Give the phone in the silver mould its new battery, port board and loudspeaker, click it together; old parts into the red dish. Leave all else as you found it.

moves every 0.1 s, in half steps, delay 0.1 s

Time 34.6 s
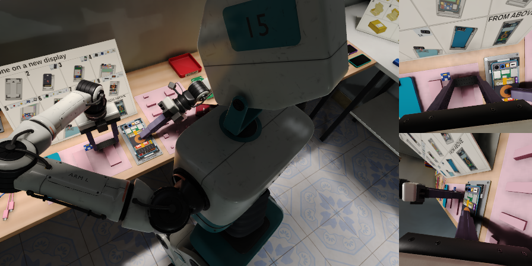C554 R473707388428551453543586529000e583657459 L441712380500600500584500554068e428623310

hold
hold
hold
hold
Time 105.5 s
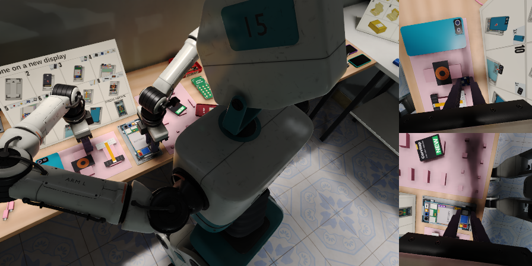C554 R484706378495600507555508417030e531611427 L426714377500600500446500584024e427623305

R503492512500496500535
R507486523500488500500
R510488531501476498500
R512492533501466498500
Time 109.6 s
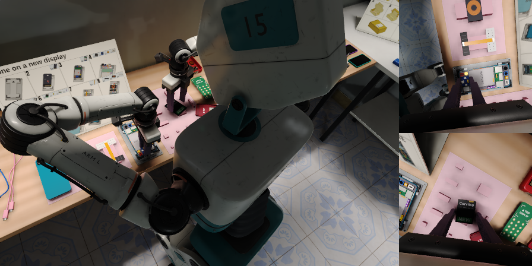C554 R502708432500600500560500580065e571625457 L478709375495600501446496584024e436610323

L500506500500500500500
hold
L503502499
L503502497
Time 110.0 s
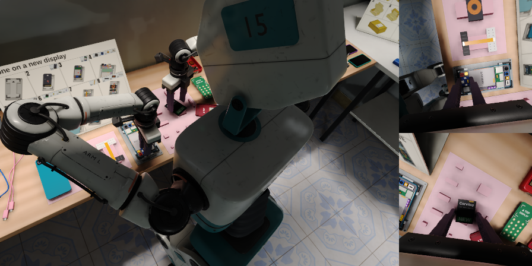C554 R502708431500600500560500580065e571625457 L478709375494600501446496584024e436611324

L505502498
L505504498499500493500
L503504499497500486500
hold
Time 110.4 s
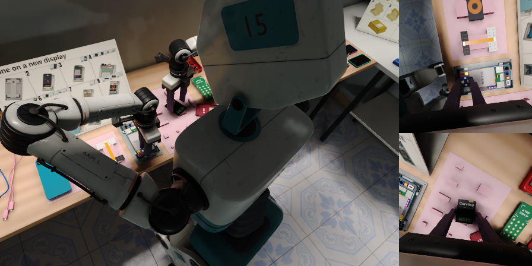C554 R502708432500600500560500580065e571625457 L478710375497600501445498584024e435611324

hold
hold
R500506500
R498514499
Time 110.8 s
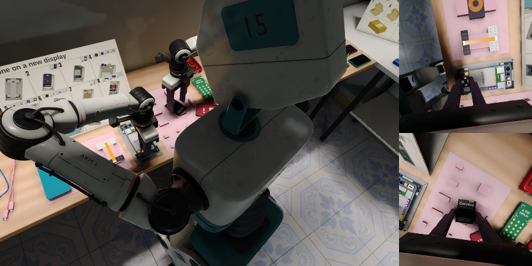C554 R502708432500600500560500580065e571625457 L478710375500600500445500584024e434613322

R500516500
R500512500
R500508500
hold
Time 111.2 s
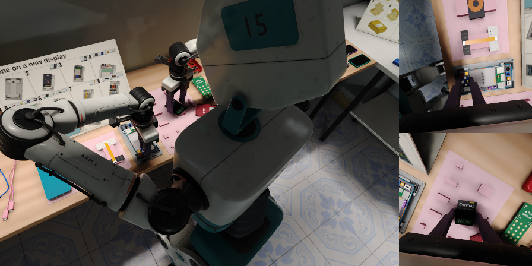C554 R502711431500600500560500580065e571626458 L478710375500600500445500584024e434613322

hold
hold
R500500500500500500486
hold
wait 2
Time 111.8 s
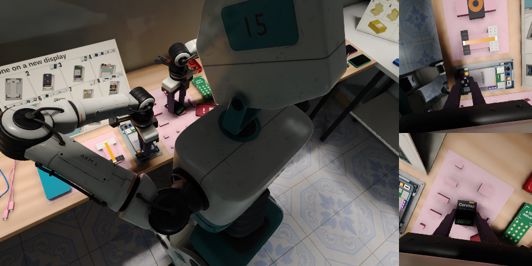C554 R502711432500600500560500580056e570627458 L478710375500600500445500584024e434613322

hold
R500500500500500500494
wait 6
L503502499501500498510
L503502499501500498507
hold
hold
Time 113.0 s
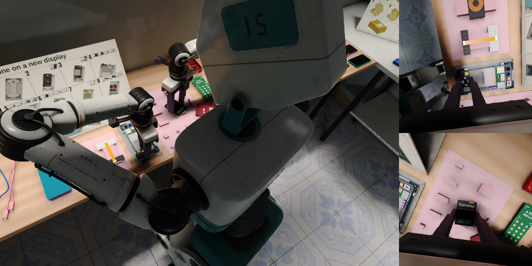C554 R502711431500600500560500580056e570627458 L478710375500600501445500584029e434613321

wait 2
L500500500500500500497
hold
L500498500500500500496
L500496500499500502509
L500490500
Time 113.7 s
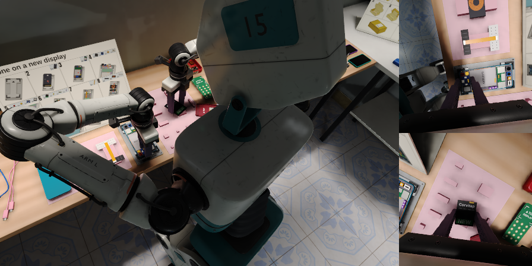C554 R502711431500600500560500580056e570627458 L478710375500600500445500584031e434613322

L500484500500500500500
L494480499500504500500
L486480498500510500500
L478484495500518500500
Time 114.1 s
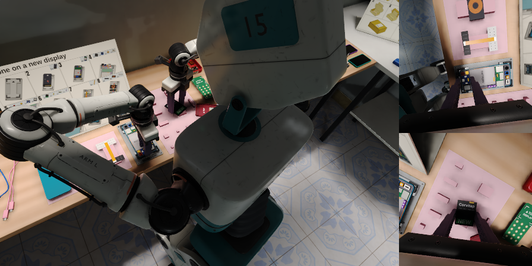C554 R502711432500600500560500580056e570627458 L478707375500600500446500584030e434612321

L473488492500528500500
L469492491500534500500
L466496492500536500500e491506472
L466498492500536500500e492504473
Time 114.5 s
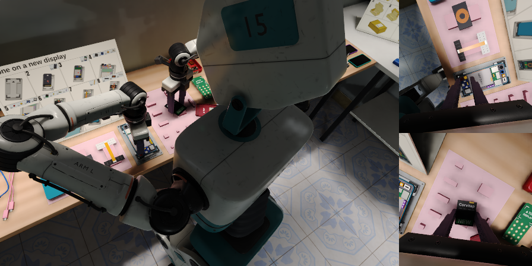C554 R502711432500600500560500580056e570627458 L472704373500600500464500593030e432613314

L466496492500536500500
R500498500 L467498490500536500500
R500496500 L467500490499538502500
R500488500 L466500492499538502500
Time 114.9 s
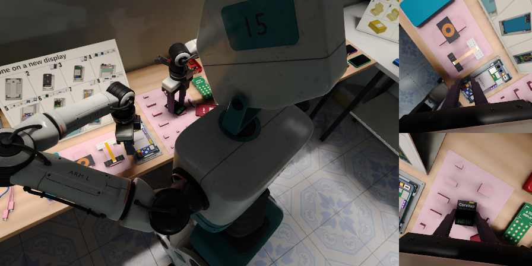C554 R502711432500600500560500580056e570627458 L465703372501600501490500600030e430614308

R500482500 L466498494500536500500
R493476490500502500500 L465498491500536500500
R482472472500506500500 L467500490500536500500
R465476450499510502500e457478483 L466500492500536500500
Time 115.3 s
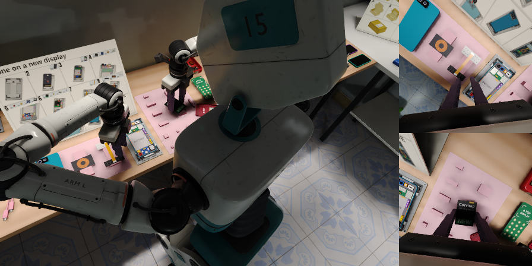C554 R502708431500600500560500580056e570625457 L458703370500600500518500598030e428617302

R449486427500516504500 L466500492499538502500
R439494414500520504500 L467498490499538502500
R435498408498522504500 L466498492500536500500
R436500406498522504500 L465500491500536500500e500504480
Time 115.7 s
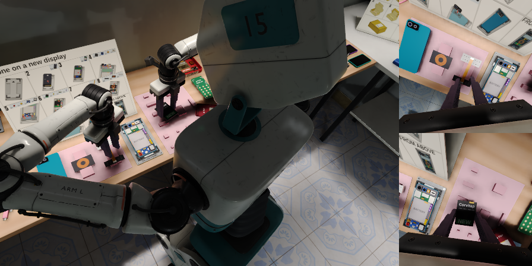C554 R492704416498600500569501573056e557621452 L450703368500600500545500589030e428620298

R436500406498522504500 L466500492500538500500
R438500412498522504500e424494440 L466498492500536500500
R442504418499520506500 L467500490499536502500
R455508434500514504500 L469500491499536502500
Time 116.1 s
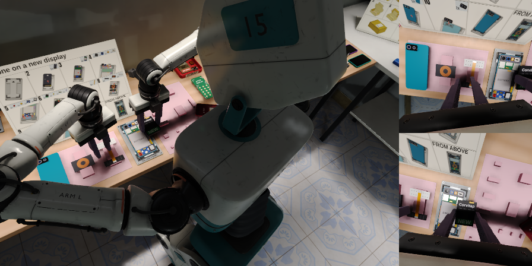C554 R478704396497600500580503560056e539621440 L443703366501600500568500573030e427621294

R473510457 L470498493500532500500
R485508480 L472500494500524500500
R493504495499500502500 L475500493
L481500494
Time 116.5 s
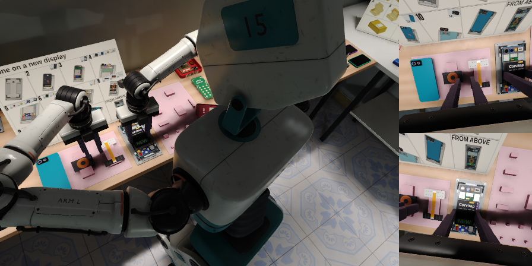C554 R471706386495600501584504555056e531622432 L436703364501600500583500556030e427623291

R502500501 L490498498500500500500
hold
hold
hold
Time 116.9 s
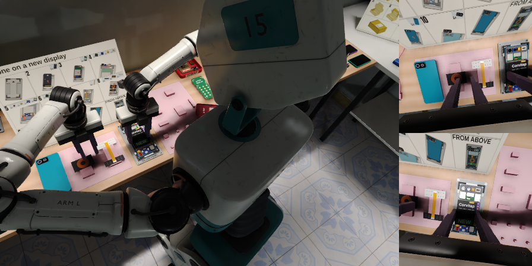C554 R471706386494600501584504554056e531622433 L434702363501600500584500555030e427624290

R500506500
R500510500
R500512500
R500510500
R500508500
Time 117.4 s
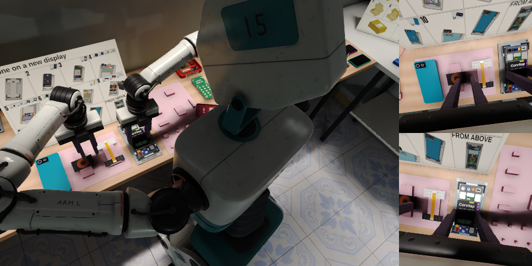C554 R471708386494600501584504555056e530623433 L434702363500600500584500555030e427624290

hold
R502502501
R504502500
hold
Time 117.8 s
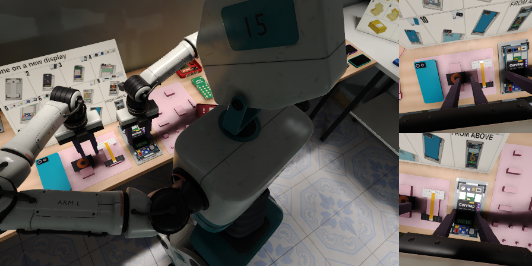C554 R471709386495600501584504555056e530623433 L434702363500600500584500555030e427624290

R503500499
R503502499501500494500
R503504499499500488500
hold
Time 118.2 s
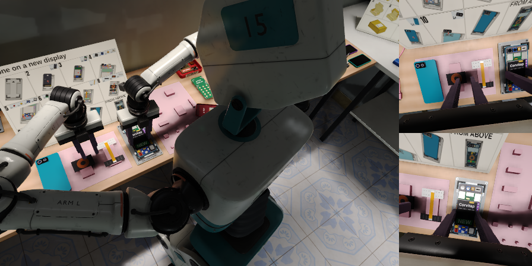C554 R471709386496600501584503554056e530624432 L434702363500600500584500555030e427624290

hold
hold
R503500499501500498510 L500500500500500500488
R503502499499500497506
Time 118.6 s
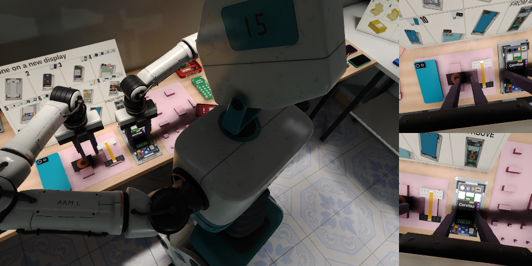C554 R471710386499600500584501554056e529625431 L434702363500600500584500555030e427624290

hold
R502500501
hold
hold
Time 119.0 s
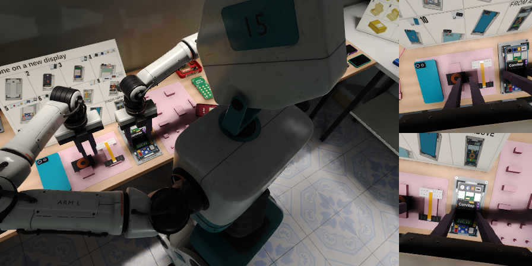C554 R471710386500600500584500554062e529625431 L434702363500600500584500555018e427624290

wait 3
R500496500
R500490500 L504502502
R500484500 L512502507
R504476506 L523504517
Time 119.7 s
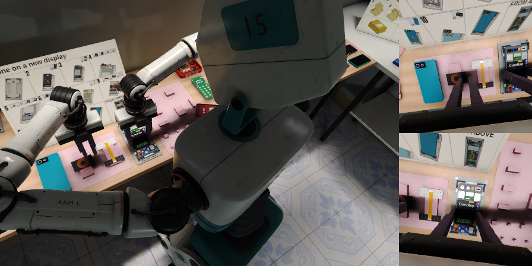C554 R471709386500600500584500554062e529624431 L434703364500600500584500555018e427624290

R513468519 L539506526e501486533
R529466539 L547512532
R543470561 L547518532
R553474573 L539522526
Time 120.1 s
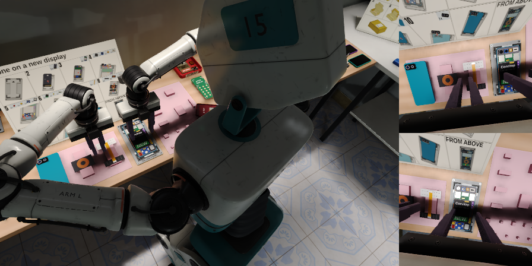C554 R475703390500600500584500554062e533621435 L441704369500600500584500555018e427622297

R558478578e575480553 L522520514
R559478580 L508514506
R559480580 L502506501
R559482580
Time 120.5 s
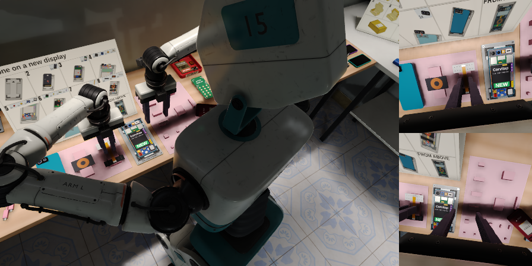C554 R487697407500600499584501554062e550617447 L447708372500600500584500555018e427622302

R559482580
R557482575
R551482568e571496518
R539486554503500499500
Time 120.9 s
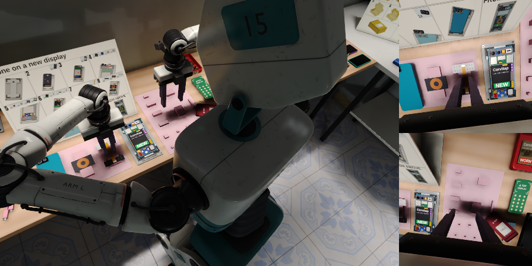C554 R499693424500600499584501554062e568618455 L447708372500600500584500555018e427623302

R526492535
R513496519
R505498509
hold
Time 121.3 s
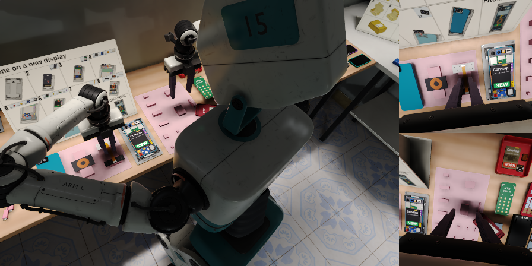C554 R506691433500600500584500554062e577618457 L447708372500600500584500555018e427623302

hold
hold
L500508500
L500514500
L498516499
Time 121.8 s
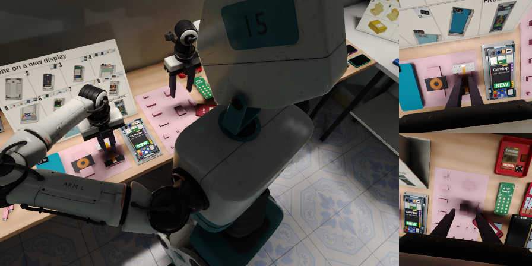C554 R506691433500600500584500554062e577618457 L447709372500600500584500555018e427623302

L499512502
L500506500
L500504500
hold
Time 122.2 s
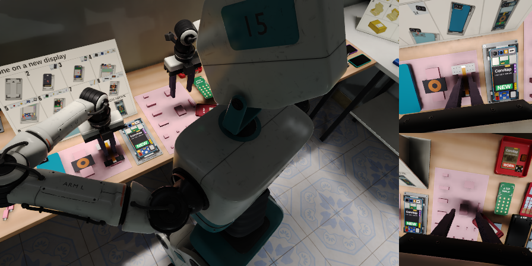C554 R506691433500600500584500554062e577618457 L447711372500600500584500555018e427624303

hold
L500502500502500501491
hold
L500502500500500500500
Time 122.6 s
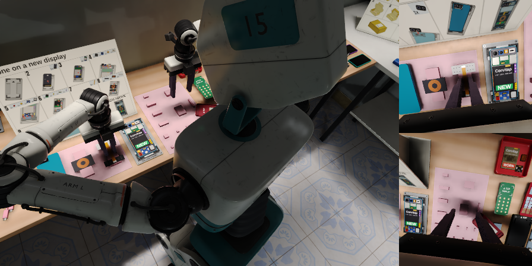C554 R506691433500600500584500554062e577618457 L447712372500600501584500555018e427624303

hold
hold
hold
hold
hold
hold
L500502500500500500497
L500502500500500500507
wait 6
L500498500
L500492500
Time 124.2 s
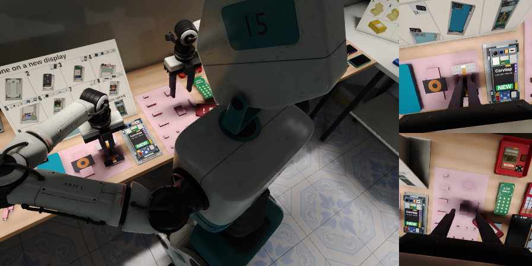C554 R506691433500600500584500554062e577618457 L447712372500600500584500555011e427624303

L500484500
L504480502
L518476510
L536476522
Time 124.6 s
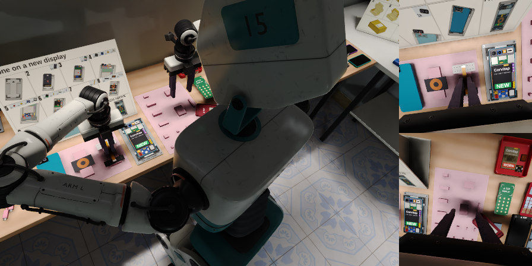C554 R506691433500600500584500554062e577618457 L447709372500600500584500555011e427623302

L559484535
L577492545e517482571
L580500546e521484577
L571502542e520492568
